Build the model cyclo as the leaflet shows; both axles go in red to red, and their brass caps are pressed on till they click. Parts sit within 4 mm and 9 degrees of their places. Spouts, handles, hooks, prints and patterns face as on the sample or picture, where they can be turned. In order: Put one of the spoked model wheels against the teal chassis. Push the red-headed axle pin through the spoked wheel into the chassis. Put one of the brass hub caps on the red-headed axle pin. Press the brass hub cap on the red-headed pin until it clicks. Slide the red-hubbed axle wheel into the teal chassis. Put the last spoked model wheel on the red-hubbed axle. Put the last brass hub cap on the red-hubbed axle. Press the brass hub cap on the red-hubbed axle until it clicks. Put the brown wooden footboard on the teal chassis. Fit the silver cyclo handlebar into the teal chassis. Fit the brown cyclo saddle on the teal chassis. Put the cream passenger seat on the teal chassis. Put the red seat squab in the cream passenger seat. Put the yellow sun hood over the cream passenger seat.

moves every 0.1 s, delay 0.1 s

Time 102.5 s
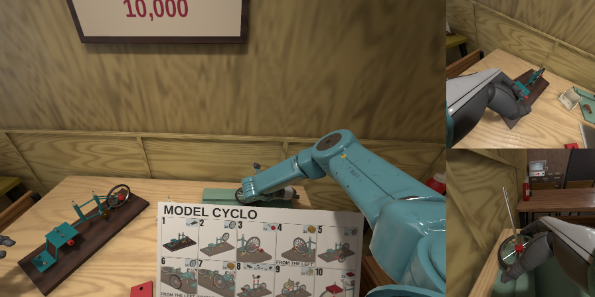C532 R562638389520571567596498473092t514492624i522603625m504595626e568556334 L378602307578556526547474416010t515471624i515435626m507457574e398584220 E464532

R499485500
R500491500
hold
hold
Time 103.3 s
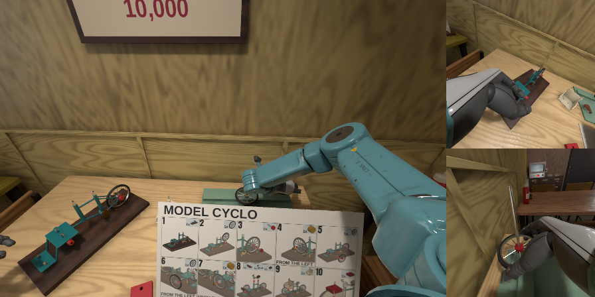C532 R562632389520571567596498473090t515495625i521603625m504595626e571553334 L378602307578556526547474416012t515472625i515433626m506457574e398584220 E464532

Lt500555487i504446485m497435539
Lt499547482i505456482m497420522
Lt500530483i505473486m500441502
Li503488492
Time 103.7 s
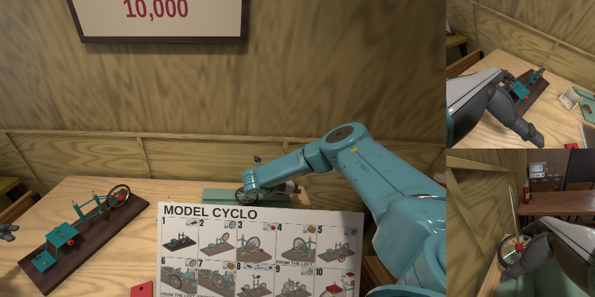C532 R562632389520571567596498473090t515495625i521603625m504595626e571553334 L378602307578556526547474416096t514528614i519377612m503389616e398584220 E464532

Rt501516503i498483504m501497500 Lt501505495m501488495
hold
E508500
Ri498484503m501499500 E532500
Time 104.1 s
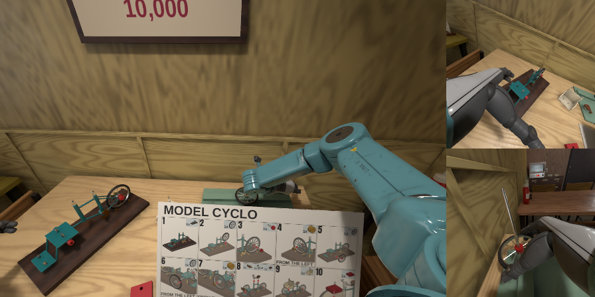C532 R562632389520571567596498473092t514492624i521603625m504595626e571553334 L379602307578556526547474416096t515536607i521370607m504370609e398584220 E464532

E564499
E595498
E613498
Rt502520504i498487503 E615498
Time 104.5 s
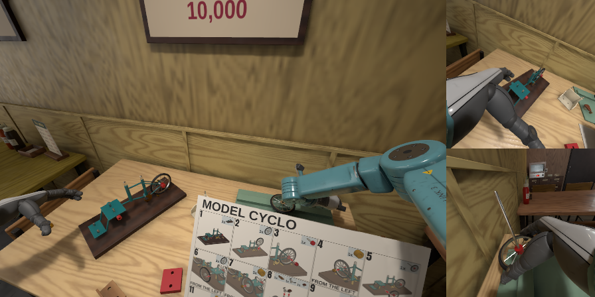C532 R605632365538571559585498447092t514491624i521602625m504594626e598553310 L406602339583556503522474406096t515536607i521370607m504369609e400584250 E480532

E598498
E566499
hold
hold
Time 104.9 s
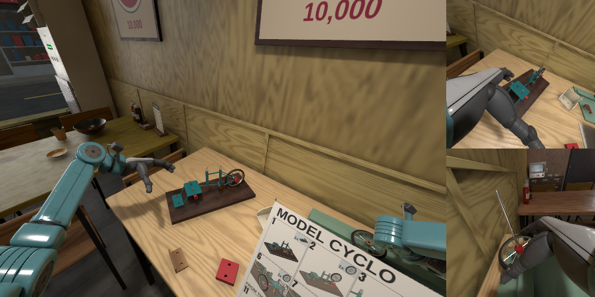C531 R651632315558571539557498418093t515491624i521603625m504595626e623553267 L457602367577556471483474405096t515536607i521370607m504369609e417584288 E503531

hold
hold
hold
hold
R495494502502501503500 L504495496499499500500t500499501i500501501m500502501
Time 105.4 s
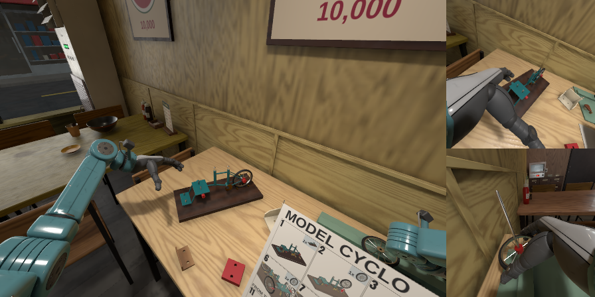C531 R653632310559571538555498417093t515491624i521603625m504595626e624553263 L461602369577556469481474405096t515536607i521370607m504369609e418584290 E505531

R488487504503501506500 L510489492498498499500t500494506i500507506m500508506
R480478506505502510500e506482493 L517481485496497498500t500488510i500512510m500513510
R472472508506503514500 L522475480494495498500t500488509i500513510m500512510
R468468510507504516500 L526471477493494497500t500491506i500513509m500512508
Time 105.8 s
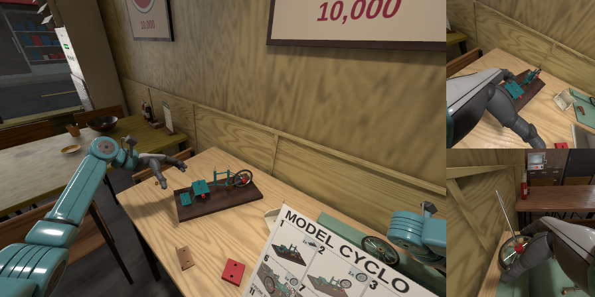C531 R646626313552575541553509416092t515491624i521603625m504595626e626550261 L466596364579554469484470406096t515529614i521378614m504378616e418587288 E505531

R466467512507504517500 L529471475493494497500t500494503i500506504m500505503
R464467513508504517500 L530471475493494497500i500505503m500505503
R463468513508503517500 L530472474492494497500t500496502
R462469514508503517500 L531473473492494496500t500499501m500501500
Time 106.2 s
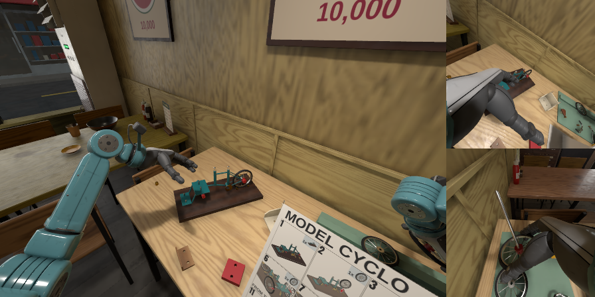C531 R631612318535581547543531415092t515491624i521603625m504595626e628542258 L479584354583548472492461408096t515520618i521387620m504387622e419591285 E505531

R461469515508503517500 L532475473492494496500t500500499i500506502m500504501
R460470515508503517500 L533476472491494496500t500502499i501500500m500501500
R460471515508503517500e498489502 L533477472491494497500t500499500i500502501
R459472514508502517500e498489502 L531479473492494497500t500492503i500504502m500502501
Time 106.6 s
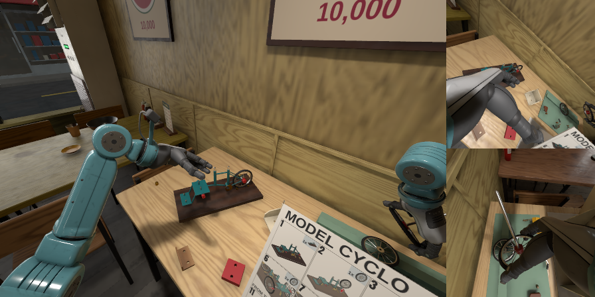C531 R613599324517581555529550418092t515491624i521603625m504595626e628538258 L493573342588540475498451413096t515520618i521391622m504390622e424593286 E505531

R458473515509502518500e496491505 L528483476493494497500t500498501i500499499m500499500
R457475514508502518500t501518504i497486503m502499501 L521488482495496498500t500496501i500502500m500501500
R457475514508502517500 L514492488497497498500t500503500i500496499m500498500e505497503
R456477514509501517500 L507497494498499499500t500502500i500497499e499498502
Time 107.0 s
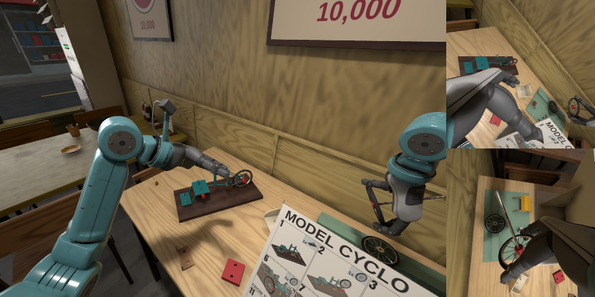C531 R595588331499576565512564424093t515492624i521603625m504595626e626534259 L503566333591535478503443418096t515515620i521392622m504390623e431593287 E505531

R456478514509501517500
R456479512509501517500
R455481511508501517500
R454482510508500517500e495498507
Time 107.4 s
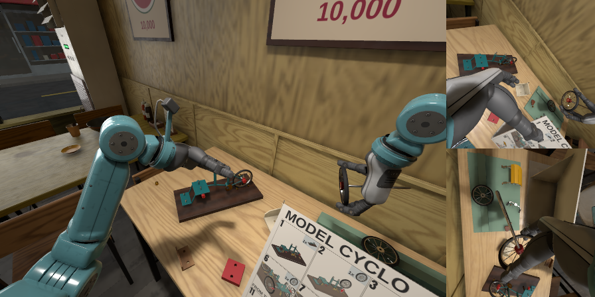C531 R575578336483565574493574433093t515492624i521603625m504595627e624533262 L505565332591535479503442418096t515518620i521389621m504388623e431592288 E505531

R454484509508500518500e496500506
R454485507509500518500e496503506
R454488505509500517500e496504506
R454490503509499517500
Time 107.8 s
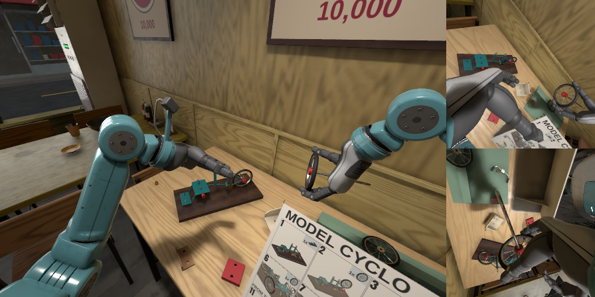C531 R554570340469549581473577443093t515492624i521603625m504595627e622533265 L504565332591535478503442418096t515518620i521389621m504388623e431592288 E505531

R454493500508499518500
R455495498507499518500
R455497495507498518500
R455500491508498518500e494512508
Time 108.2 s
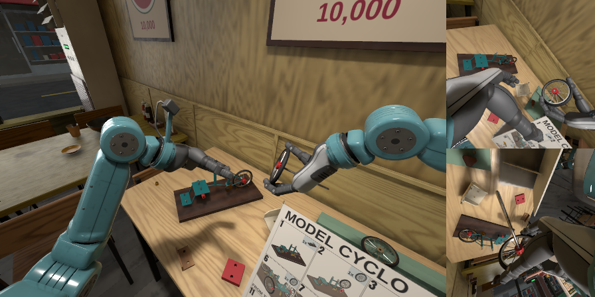C531 R535567340458530585454574451093t515492624i521603625m504595627e620537269 L504566332591535478503442418096t515518620i521389621m504388623e431592287 E505531

R456503488507497517500e496513507
R460507484506497517500e493517508
R464509481505497516500
R472507482504497512500
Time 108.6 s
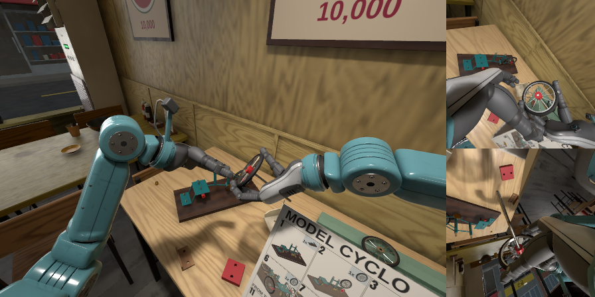C531 R516567335450510586438564456093t515492624i521603625m504595627e618543272 L504565332591535478503442418096t515518620i521389621m504388623e431592288 E505531

R482505487502498508500
R491503494501499504500
hold
hold
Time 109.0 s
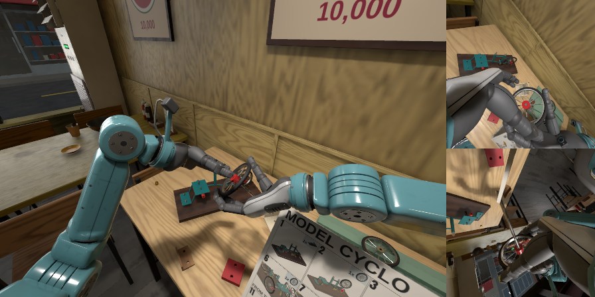C531 R509569330447503585432559456093t515492624i521603625m504595627e616550274 L504565332591535478503442418096t515518620i521389621m504388623e431592288 E505531

hold
hold
hold
L499499500
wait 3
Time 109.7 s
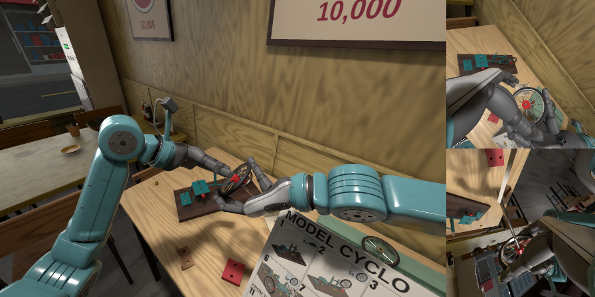C531 R509569330447503585432559456093t515492624i521603625m504595627e616550274 L504565332591535478503442418096t515518620i521389621m504388623e431592288 E505531

L500500499501498500500
L501500499503496501500
L501500498506494502500
L502499497507493503500
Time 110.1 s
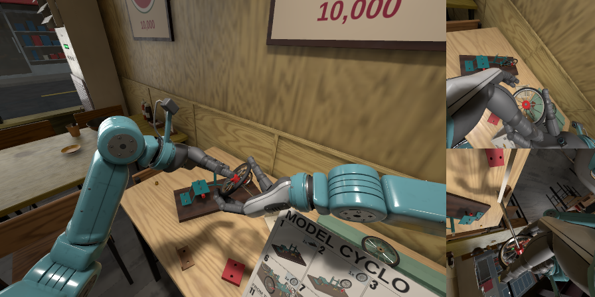C531 R509569330447503585432559456093t515492624i521603625m504595627e616550274 L504565332592536483506445417096t515518620i521389621m504388623e431592288 E505531

Rt500517503 L505502496506494503500
L508506495504496502500
L510508495502498501500
L509508496501499500500
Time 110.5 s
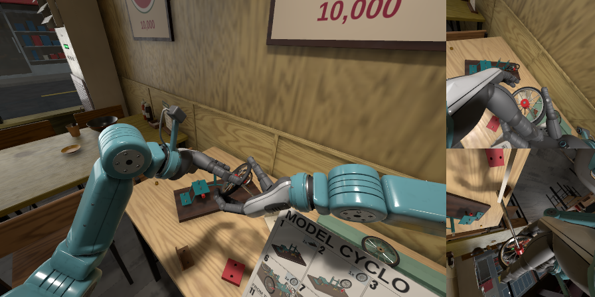C531 R509569330447503585432559456092t515492624i520602625m504595627e616550274 L507567331591540493515452414096t515518620i521389621m504388623e431594286 E505531

L506505498
hold
hold
Lt500497502i500502502m500504502
Lt500491504i500507504m500509503
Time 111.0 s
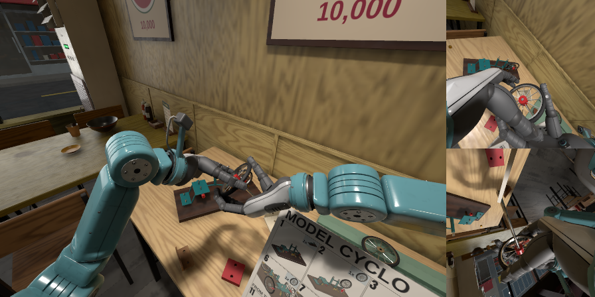C531 R509569330447503585432559456091t515492624i520602625m504595627e616550274 L509568330591540494515453413096t515518620i521389621m504388623e433596285 E505531

Lt500487504i500513504m500513502
Lt500487503i500514503m500512501
Lt500498500i500501500m500498500
Lt500493502i500502501m500497500
